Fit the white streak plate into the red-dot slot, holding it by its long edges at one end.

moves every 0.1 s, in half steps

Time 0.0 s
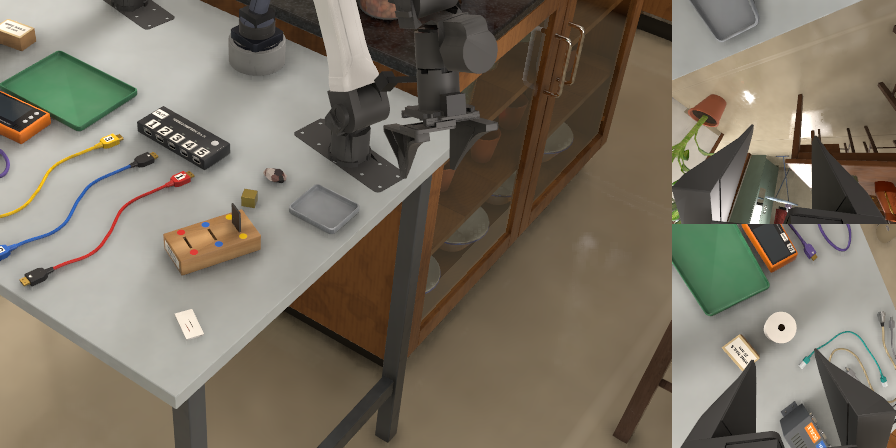C541 R354745669495590457422470445075 L541744560511590458590509542075

hold
L488502492501504501500
L470506478505508503497
L447510462510514505500
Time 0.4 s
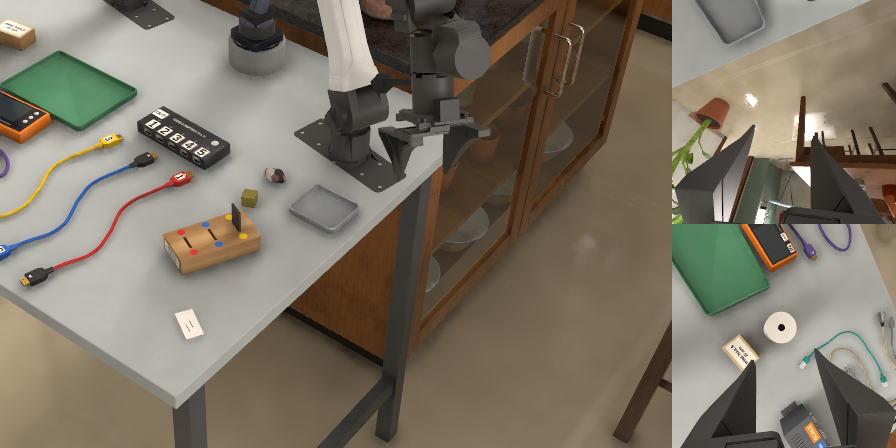C541 R354745669495590457422470446075 L537745557508591460592509539072

L429510448514516504496
L412514437515518502500
L396518429517518501497
L389522427516516497500
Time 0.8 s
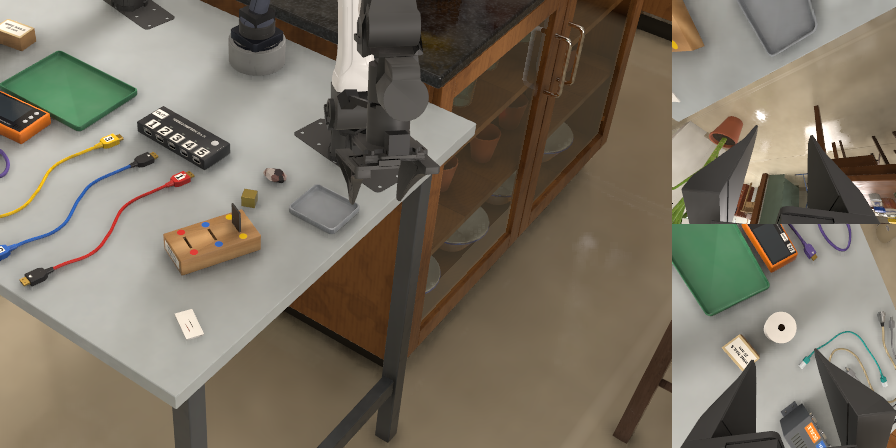C541 R354745669495590457422470446075 L523748547502595468595508529065

L388524423513512494496
L388526420510506494500
L388528420505502493497
L390528421502498493500
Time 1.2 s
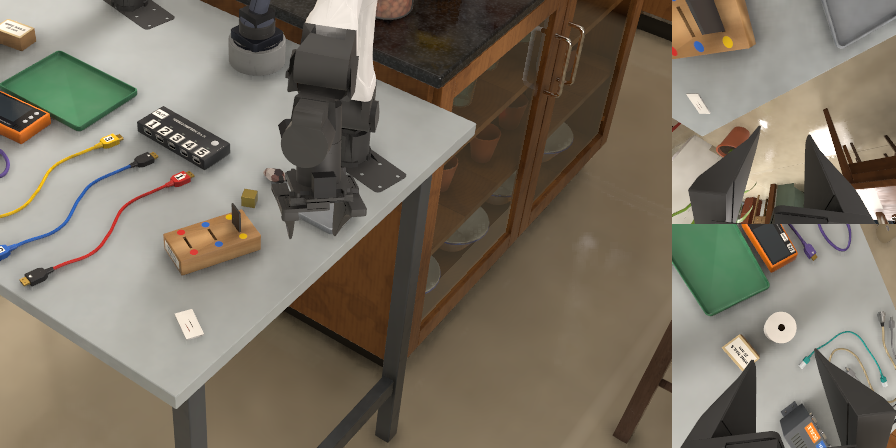C541 R354745669495590457422470446075 L502752533504597475597502523058

L393530422496494493496
L397530420495488494500
L397534420490486495497
L405534424489484497500
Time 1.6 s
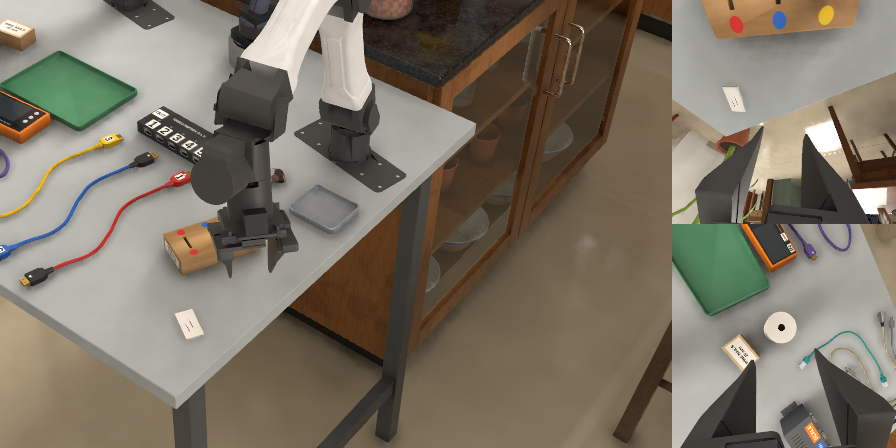C541 R354745669495590457422470445075 L481758517510595472596499530051

L416536433489484497496
L429534445490484498500
L443532457490484498497
L458526468492486500500
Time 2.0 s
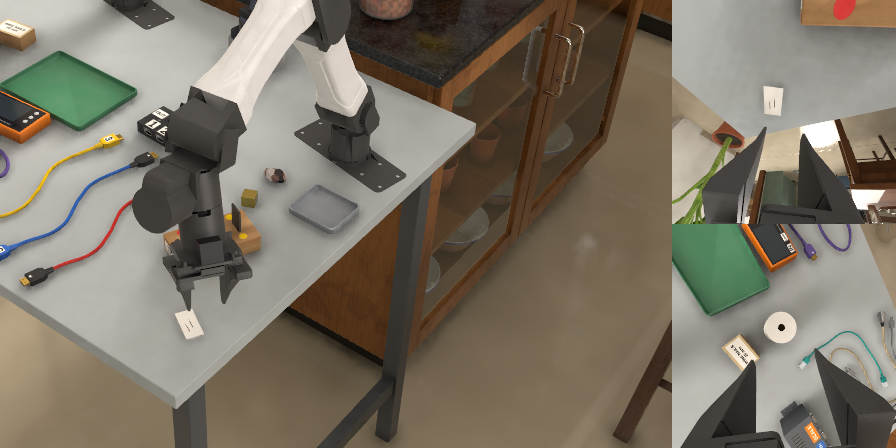C541 R354745669495590457422470445075 L469764508514594468593499538044

L472522477493488498500
L484514485
L492508491497496500500
hold
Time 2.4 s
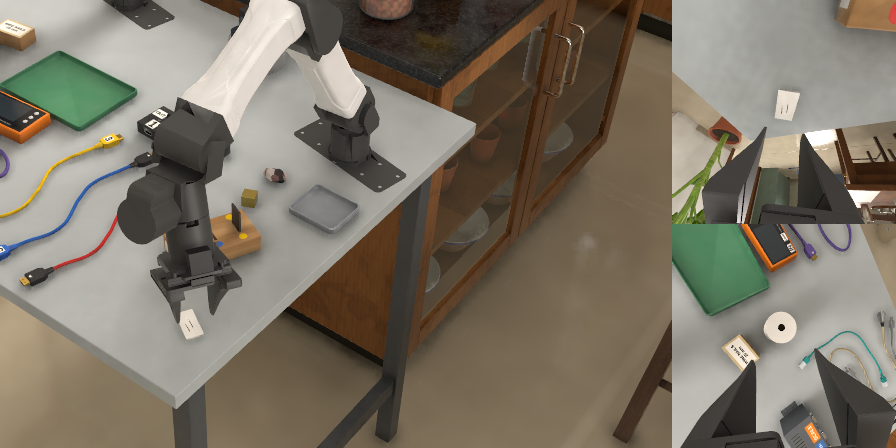C541 R354745669495590457422470445075 L466767505516593467591500542044

hold
hold
L499510496501496501500
L499518496501494501497
L496524498503494503500
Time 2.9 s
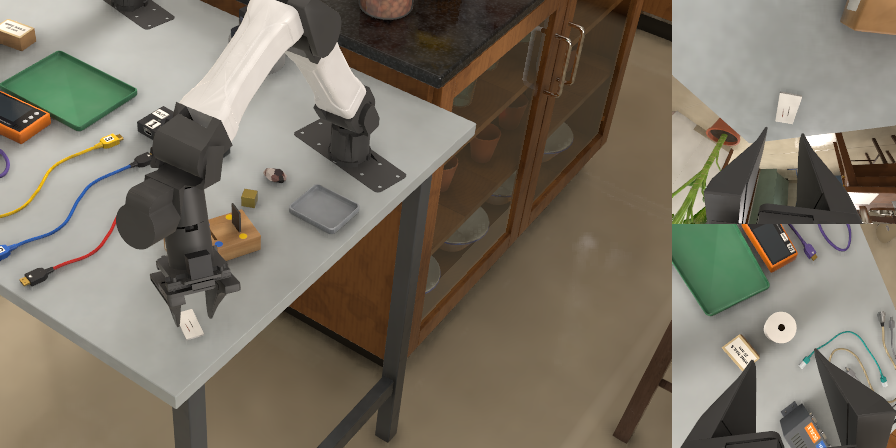C541 R354745669495590457422470446075 L466768505516593468590500544041

L496528498503494503500
L497528500
L499524499
L499518499
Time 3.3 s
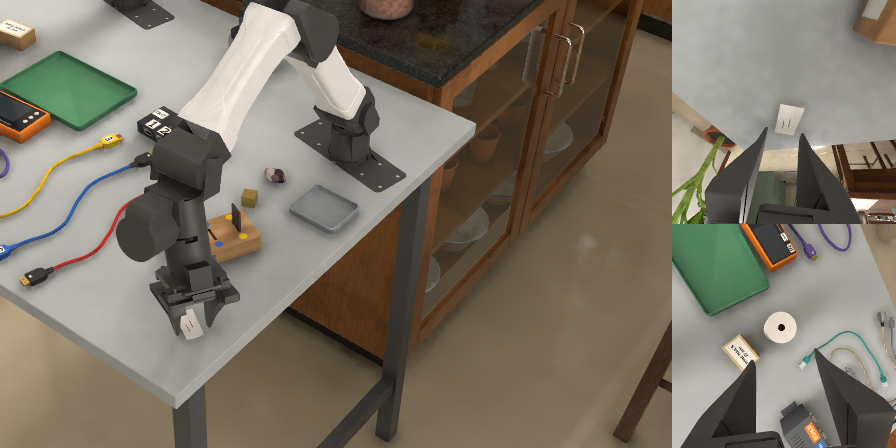C541 R354745669495590457422470446075 L465772505516594469589500545041

L500514500
L500510500
hold
L500506500501498501460
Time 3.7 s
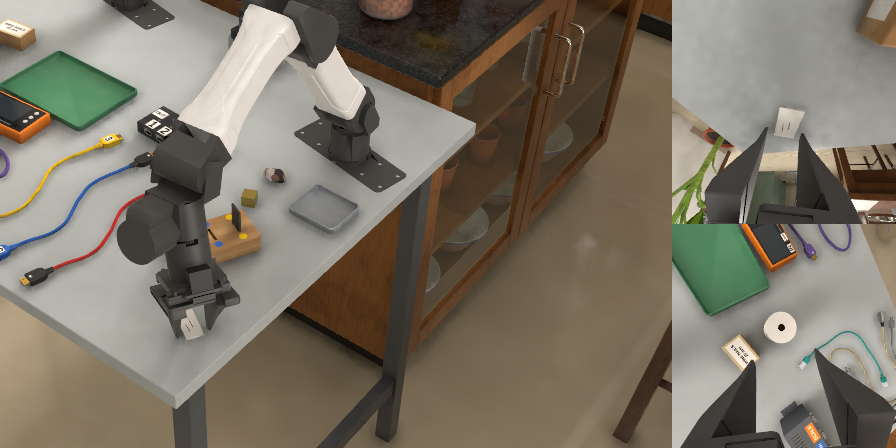C541 R354745669495590457422470445075 L466774505516594469589500545040

hold
hold
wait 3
L495496497500494503500
L496488496500486503500
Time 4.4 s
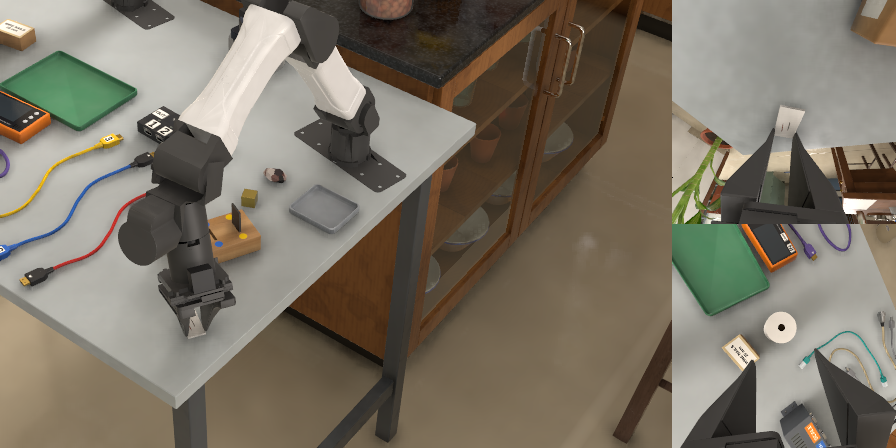C541 R354745669495590457422470446075 L466774505517594470589499546024

L497482497500464500500
L500482497500440500500
L506488497500420497500
L503498500500414497500
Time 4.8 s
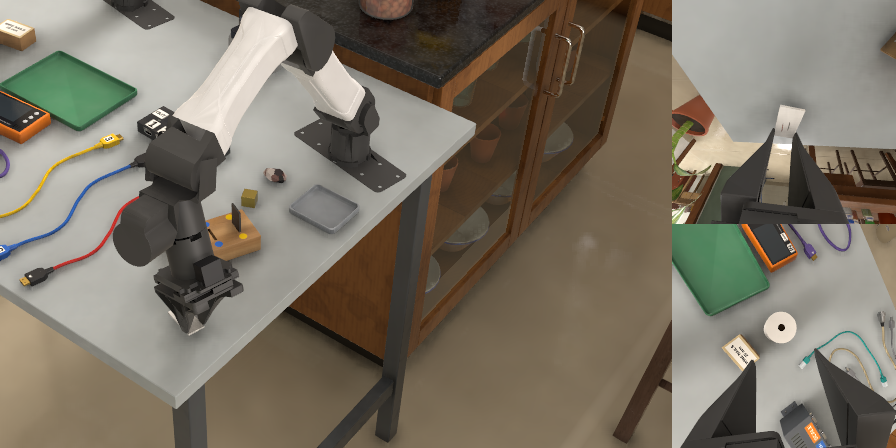C541 R354745669495590457422470445075 L466770505525594477569499573024

L503508500499418496500
L503516500499430496500
L503520500500452497500
L500518500501474499520
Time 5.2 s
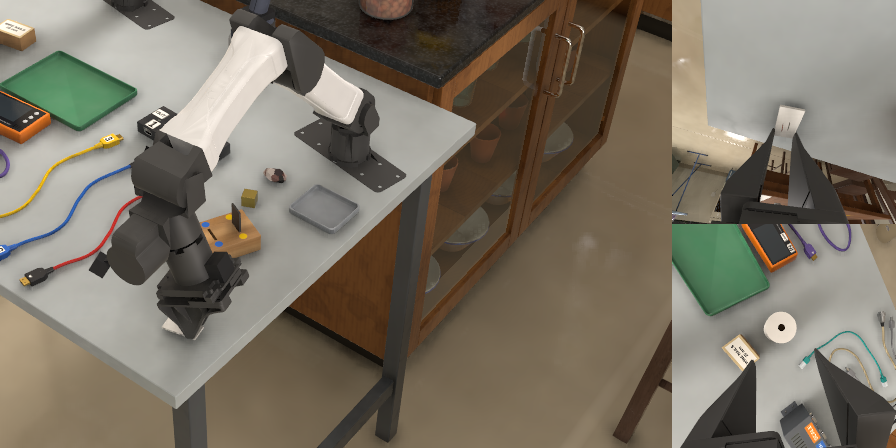C541 R354745669495590457422470445075 L466772505535593491530498595024

L497512500500490500500
hold
hold
L501504507
L500494506505500509500
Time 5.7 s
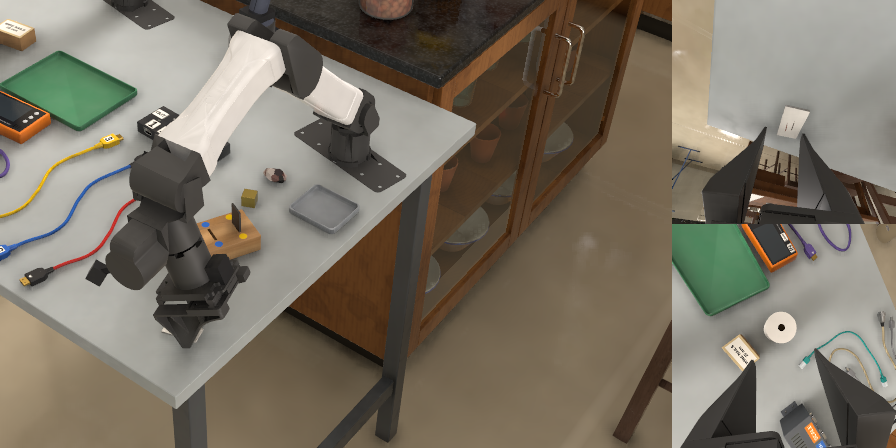C541 R354745669495590457422470446075 L466773504535593491526500597044

L498482504509498519500
L494474505513500539500
L496472504517498555500
L494476503518500565500
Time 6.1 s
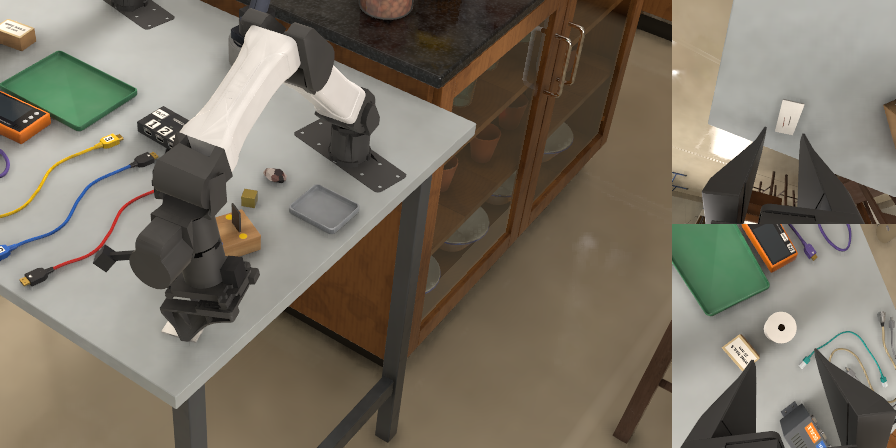C541 R354745669495590457422470445075 L466770505514599499525498597044

L491482502519500566500
L494488500519500566500
L499490499519500566500
L501496499515500559500
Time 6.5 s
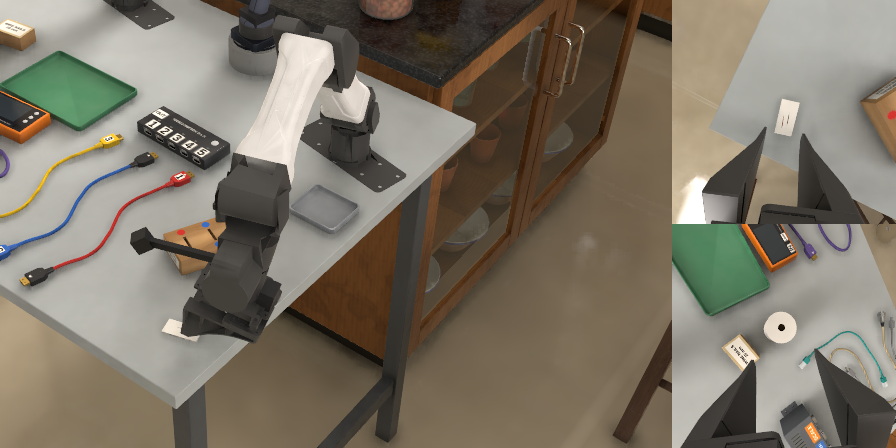C541 R354745669495590457422470445075 L464767505472596510525497597044

L501502499513500547500
L501506499509500535500
L500510500507500523500
L500508500504500513500
